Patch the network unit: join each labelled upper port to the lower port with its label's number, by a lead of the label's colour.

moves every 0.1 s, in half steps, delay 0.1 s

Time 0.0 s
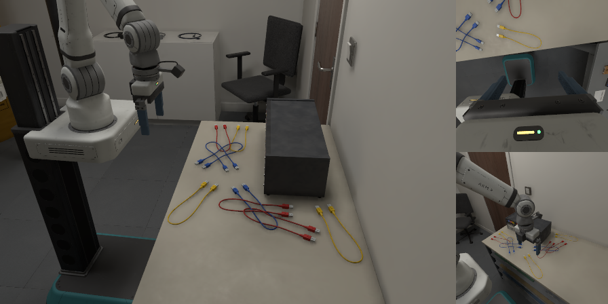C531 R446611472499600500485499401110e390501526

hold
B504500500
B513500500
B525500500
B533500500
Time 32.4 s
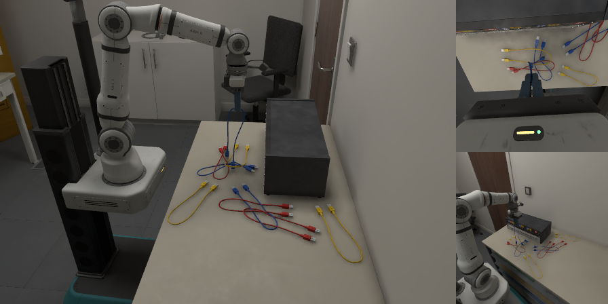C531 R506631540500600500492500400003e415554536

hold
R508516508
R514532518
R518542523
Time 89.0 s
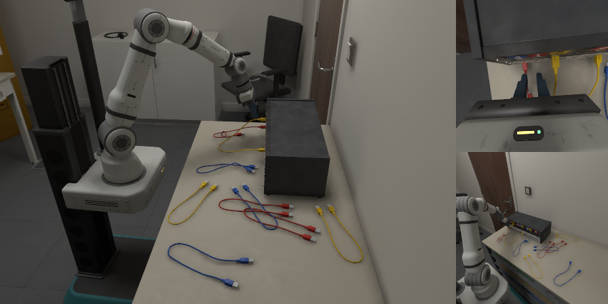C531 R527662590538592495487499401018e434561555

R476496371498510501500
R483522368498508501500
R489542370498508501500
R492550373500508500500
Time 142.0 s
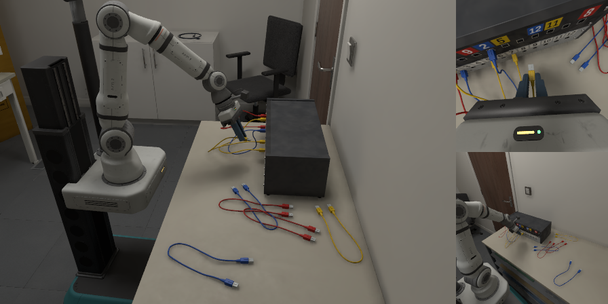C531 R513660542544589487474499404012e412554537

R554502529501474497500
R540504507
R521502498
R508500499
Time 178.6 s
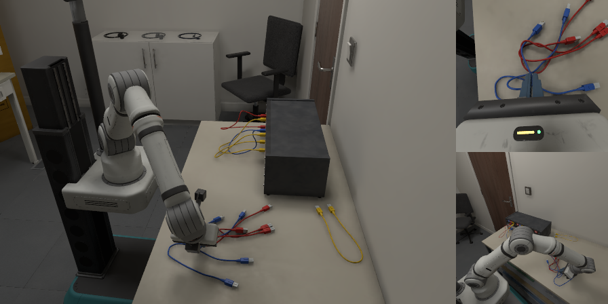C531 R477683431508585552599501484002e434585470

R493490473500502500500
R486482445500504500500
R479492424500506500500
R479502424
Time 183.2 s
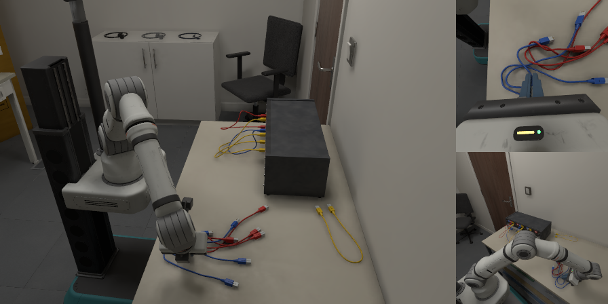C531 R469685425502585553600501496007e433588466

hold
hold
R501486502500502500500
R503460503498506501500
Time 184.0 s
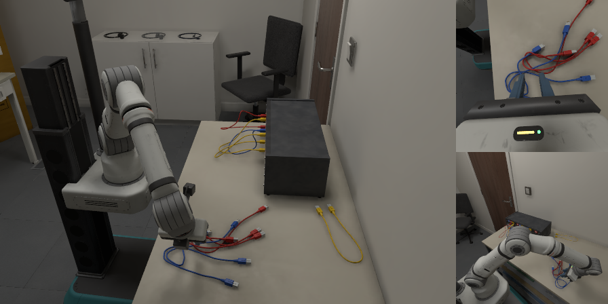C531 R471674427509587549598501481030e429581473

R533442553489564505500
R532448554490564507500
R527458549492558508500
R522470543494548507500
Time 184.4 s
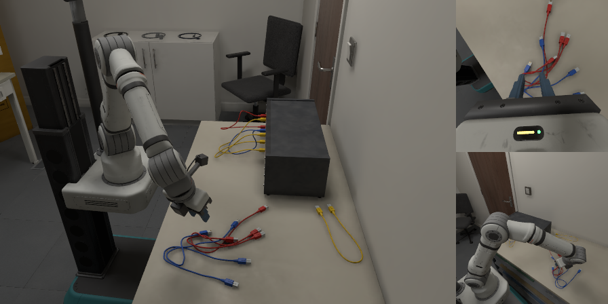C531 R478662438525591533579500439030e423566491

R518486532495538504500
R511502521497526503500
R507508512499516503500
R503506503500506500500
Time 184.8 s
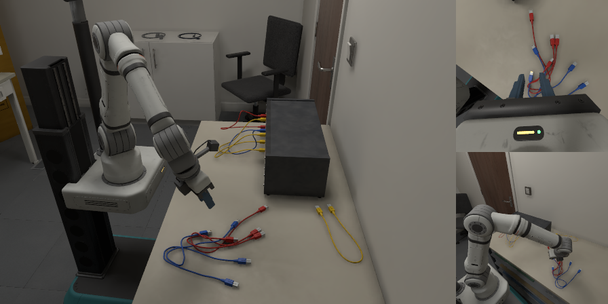C531 R482659445530593521558500418030e420561502

hold
hold
hold
hold
R506492498499506503488
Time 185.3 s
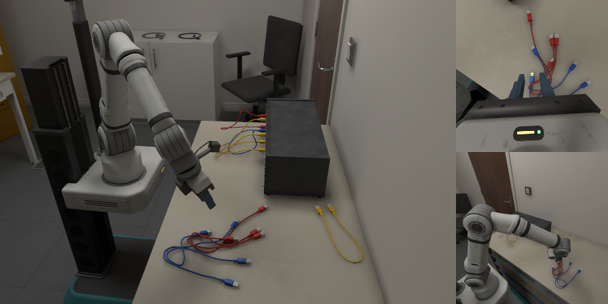C531 R482659446531593520556500417030e420560502

R515488494499516503500
R528502488498528505500
R537524480497538508500
R546544476496548510500
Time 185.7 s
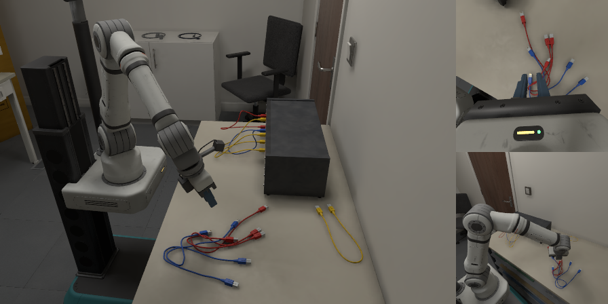C531 R485659444530594516546500411018e421560503

R548552475496554510500
R543552478498552510500
R535548481498546510500
R523542488499534507500
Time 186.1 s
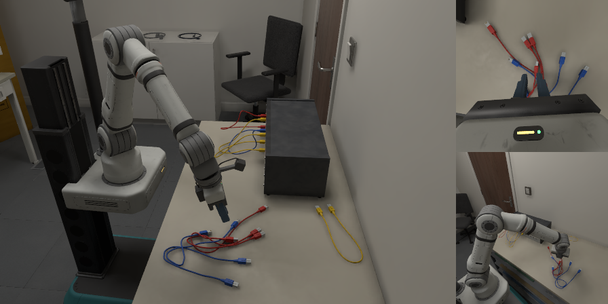C531 R495669439527596503511500401018e428564499

R515534494499520503500
R505518496500510500500
hold
R498500501
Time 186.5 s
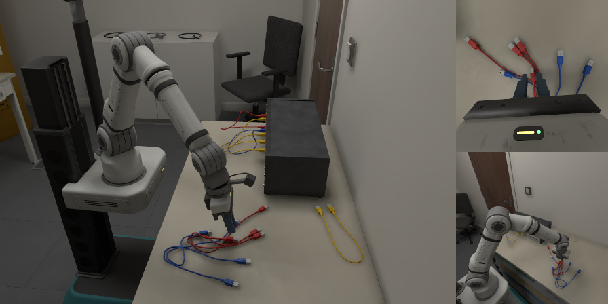C531 R499676437524597498493500400018e433567496

hold
hold
hold
R497516499
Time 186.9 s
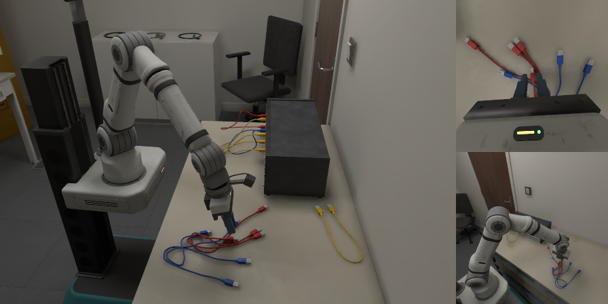C531 R499676437524597498493500400018e433567496

R497534499
R497540499
R497534499
R497526499
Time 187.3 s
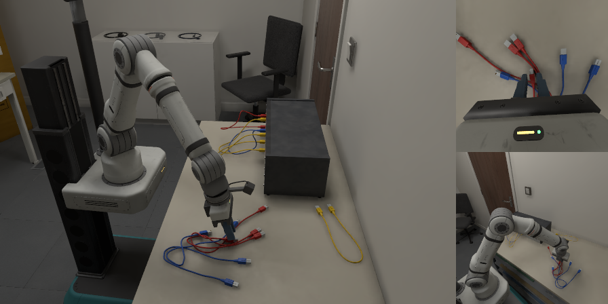C531 R498682437524597498493500400018e435569494

R500520500
R500510500
hold
hold
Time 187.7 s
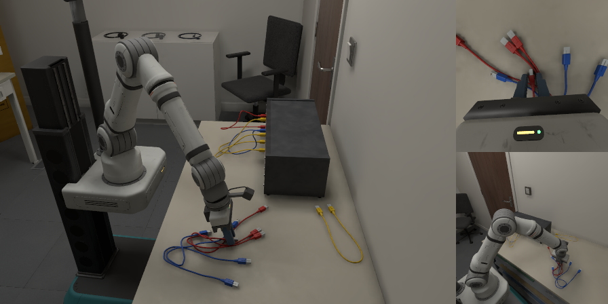C531 R498686437524597498493500400018e436570492

R500498500500500500482
hold
hold
R500500500
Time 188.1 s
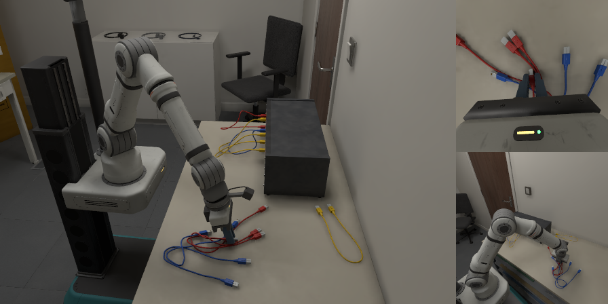C531 R498686437524597498493500400011e436570493

hold
hold
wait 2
R500484504500492500500
R497472508500482500500
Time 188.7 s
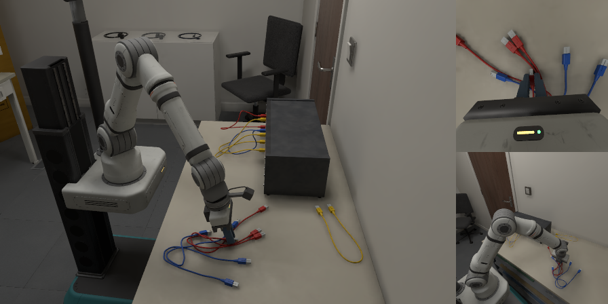C531 R498686437524597498493500400010e436570493

R496474510500472500500
R494486511500466500500
R495492513501464502500
R495494513500464500500
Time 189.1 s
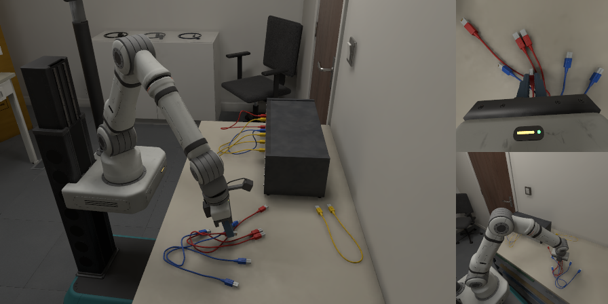C531 R497682439524597502512500401010e434569494

R495496513500464500500
R493498514500464500500
R491500515500464500500
R491500515500464500500
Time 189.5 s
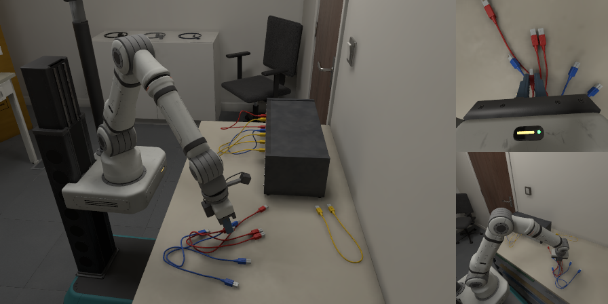C531 R496681442522597509538500407010e434569494

R490500513500464500500
R490502513501464502500
R490502513500464500500
R490504513500464500500
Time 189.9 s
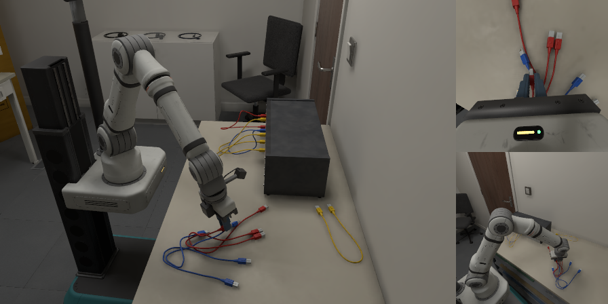C531 R494681445518597514561500421010e434569494

R490504513500464500500
R490506513500464500500
R490510513500464500500
R488514514500464500500
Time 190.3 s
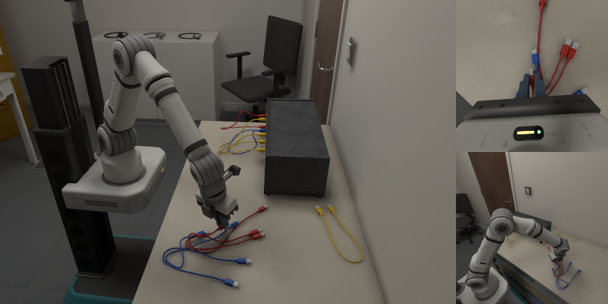C531 R492682448514597519580500440010e435569493

R491518510500468500500
R495518509500476500500
R498512505500486500500
hold
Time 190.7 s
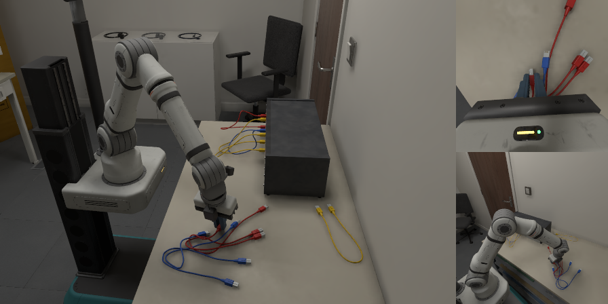C531 R490685450509597522592500460010e436571492

R497500499
hold
R500500500
hold
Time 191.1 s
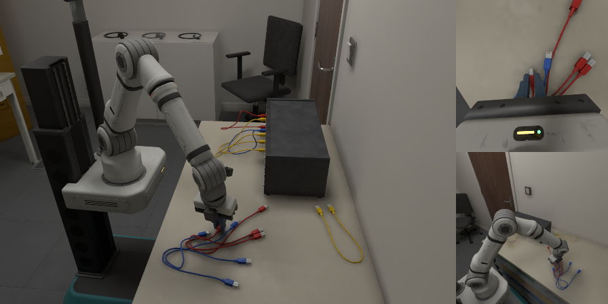C531 R490686450509597522593500462010e437571492

R500500500500500500510
R500500500500500500508
hold
hold
R499486498
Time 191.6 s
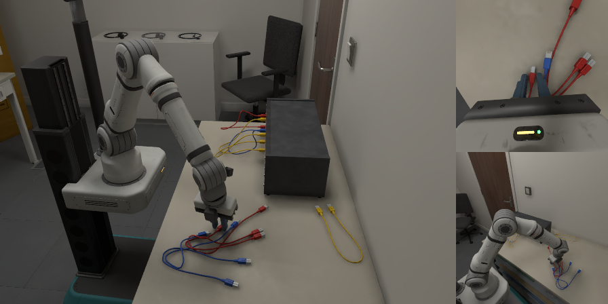C531 R490686450509597522593500462018e437571492

R497460493
R513448499500506500504
R540454513500514500500
R554472525501518502500
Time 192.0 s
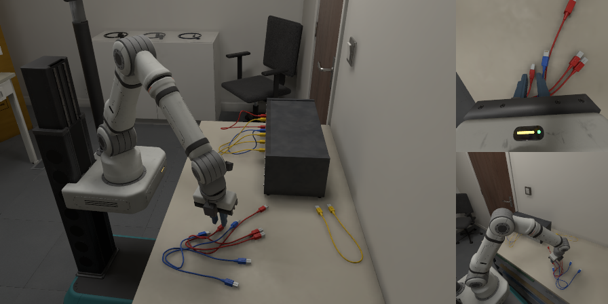C531 R491679450509597522592500461018e435569494

R550490525500518500500
R533500516500512500500
R516502506
hold
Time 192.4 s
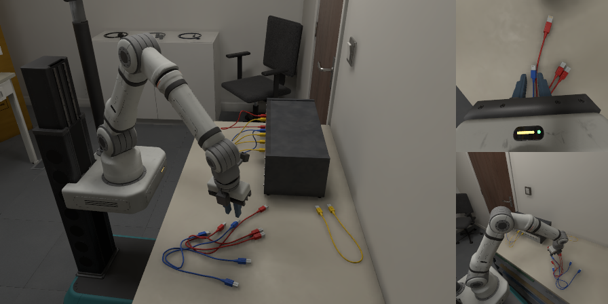C531 R501676454511597520587501450022e438569497

hold
hold
hold
R503498492501510508500
R504498483505522517500
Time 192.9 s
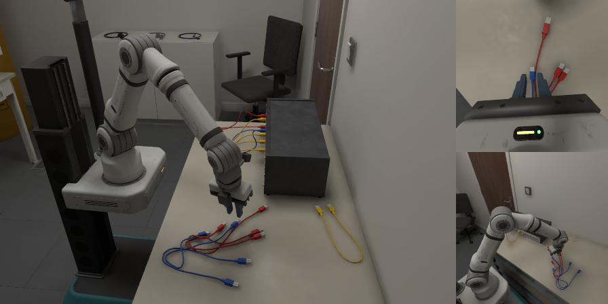C531 R501676454511597520587501450022e438569497

R506500478508528525500
R508498477509528527500
R508498477511528526500
R508498477511528526500
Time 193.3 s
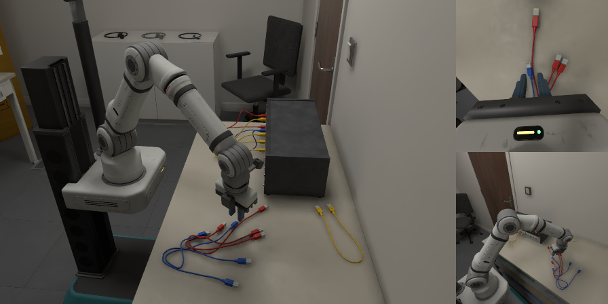C531 R502676450500597524575516435022e443574492

R508500477512528523500
R509502479514528522500
R509508479516528522500
R507516482517524519500
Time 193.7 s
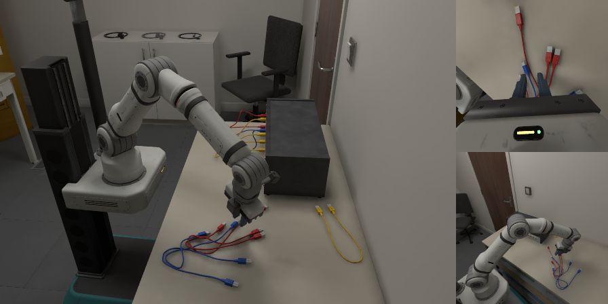C531 R504676445489593534555534424022e450583485

R506528489512516512500
R504538494508510508500
R501538497
R501530497
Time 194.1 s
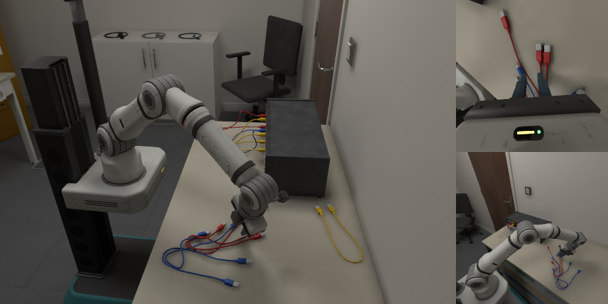C531 R505681442484588544540547421022e455593478

R500514500
R499504498
R504500483
R509500466
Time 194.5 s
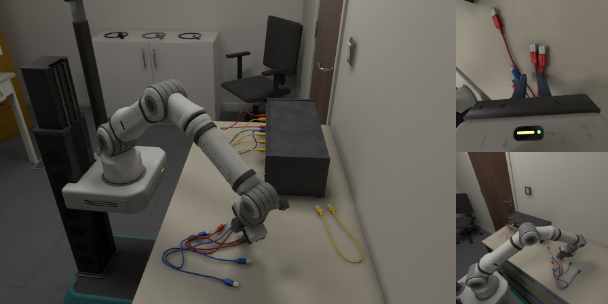C531 R505685442484588545539547421022e456595477

R512500456
R511498454
R510486461
R507474475
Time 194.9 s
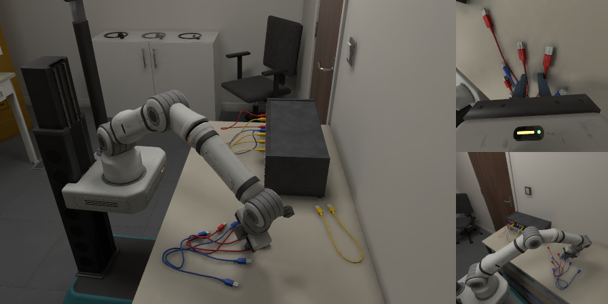C531 R508685434484588545539547421022e457602472

R499456503496496495500
R492448527492490491500
R485456546487480484500
R481478553482470477500
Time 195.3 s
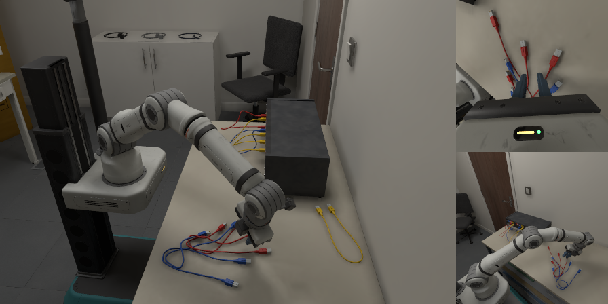C531 R508677433486590542544543421022e455597474

R480494554479464472500
R480500554482462468500
R482504551486462467500
R484506550487464469500
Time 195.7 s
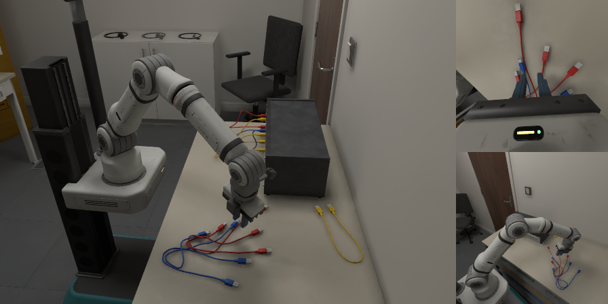C531 R504675445496596527569522431022e446578488

R487506542490470472500
R492504532495476478500
R495502515
R500500504499496498500
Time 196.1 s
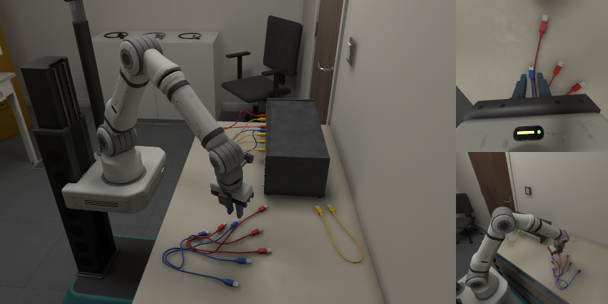C531 R501676454511597520586502448022e438569496

hold
hold
hold
R499518498502504499500
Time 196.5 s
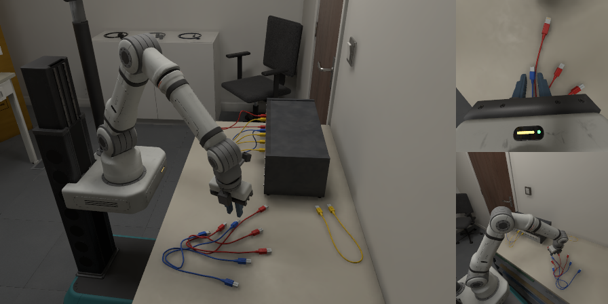C531 R501676454511597520586501450022e438569497

R501536497502506499500
R501540497500506500500
R500534500
R498526501
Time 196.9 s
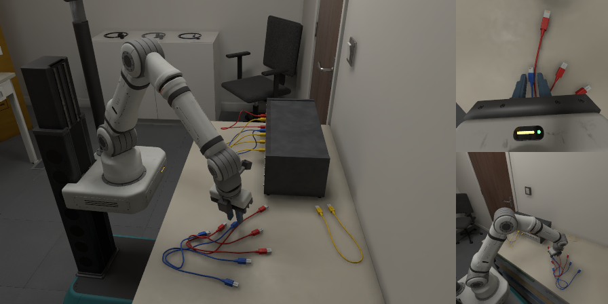C531 R501683454512597520585501447022e440571495

R500520500
R500510500
hold
hold
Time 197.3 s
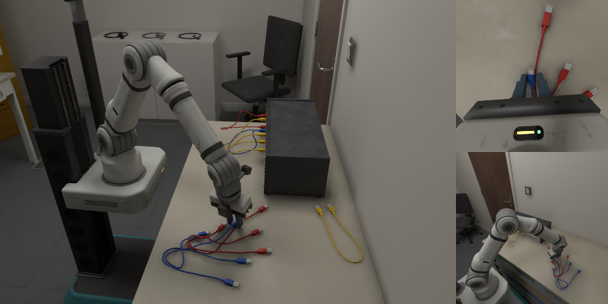C531 R501686454512597520585501447022e441572493

R500500500500500500478
hold
hold
hold
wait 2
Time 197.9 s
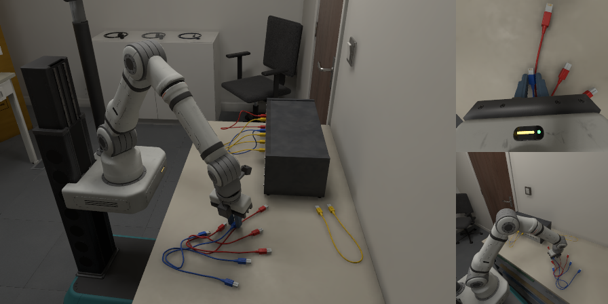C531 R501686454512597520585501447016e441572493

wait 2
R503480492500508500500
R508462483500520500500
R512464473500532500500
R515478468500540500500
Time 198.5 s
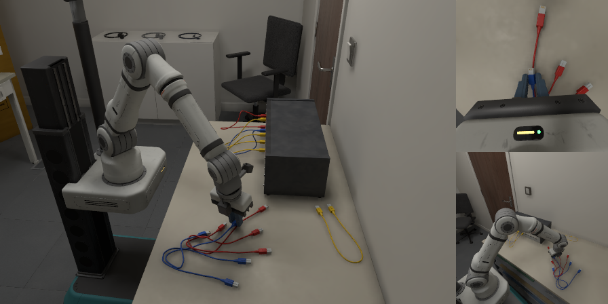C531 R502683452513597519581501441016e440571494

R518490464500544500500
R516494465499544498500
R516498465499544498500
R513500464500546500500
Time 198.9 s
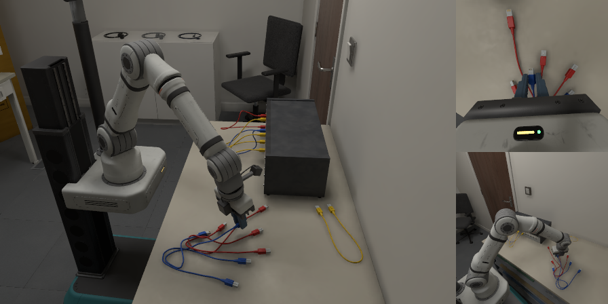C531 R505679445519597514559500419016e440572493

R511502465500546500500
R511506465500544500500
R510512467500544500500
R510520467500544500500
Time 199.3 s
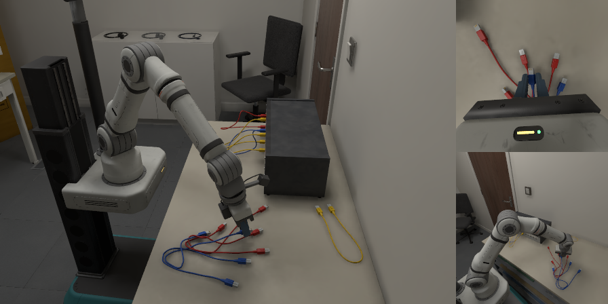C531 R508680437523597507529500404016e441573491

R507528475498536501500
R506532482498526501500
R503522492500516500500
hold
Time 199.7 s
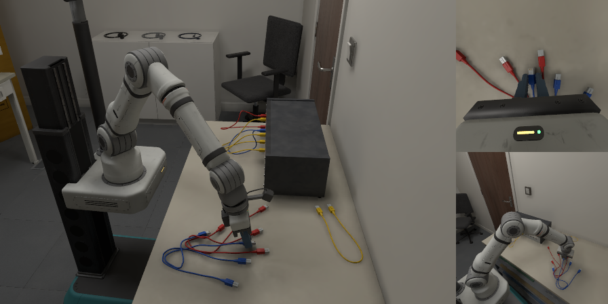C531 R510686432523597500502500400016e443576488

hold
hold
R500500500500498500510
R500500500500500500509
R500500500500500500500
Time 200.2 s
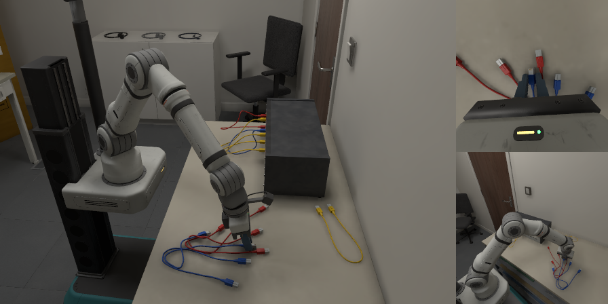C531 R510687432524597500500500400016e443577488

hold
R498496501
R494476500
R492456501500498500500
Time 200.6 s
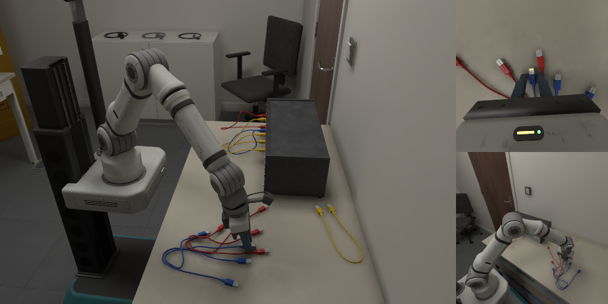C531 R510686432524597500500500400025e443577488

R498452510499486503500
R507460521500470504500
R519466535500456504500
R523470544498450505500
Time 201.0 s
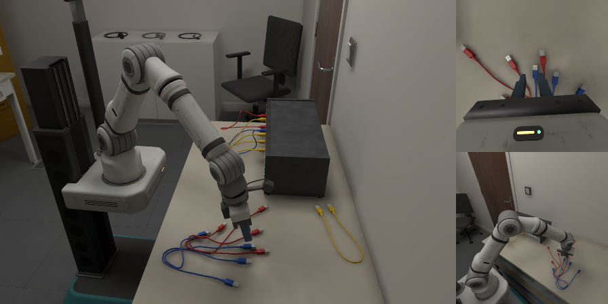C531 R510678434522598502510500401025e441574491

R526478546498452505500
R521488539498460505500
R516500528500468504500
R510506519499476503500
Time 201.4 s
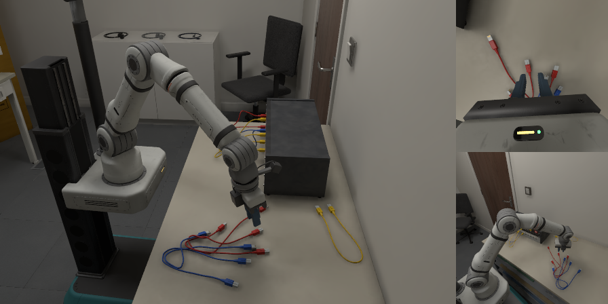C531 R515673443516598507543499410025e443573494

R507506510
hold
R500500500500500500500
R499500498
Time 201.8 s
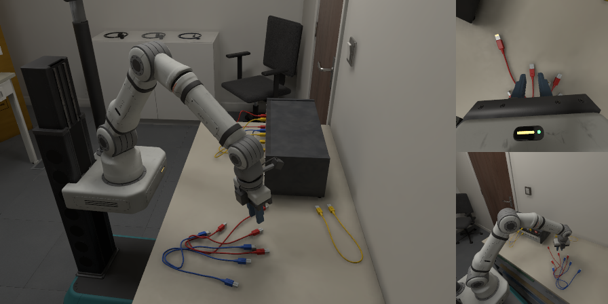C531 R516674445514599508553500415025e445574495

hold
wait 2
R500524500500502500500
R498546501500504500500
R498554501
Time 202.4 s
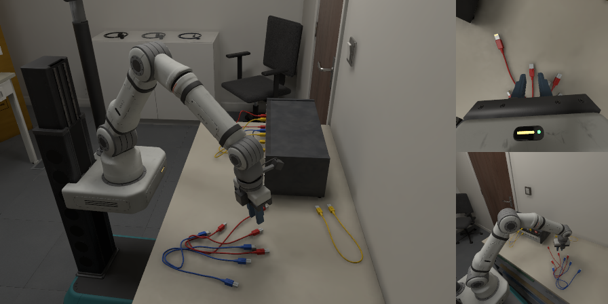C531 R516675445514599508552499415025e445574494

R500546500500502500500
R500536500
R500526500
R500512500
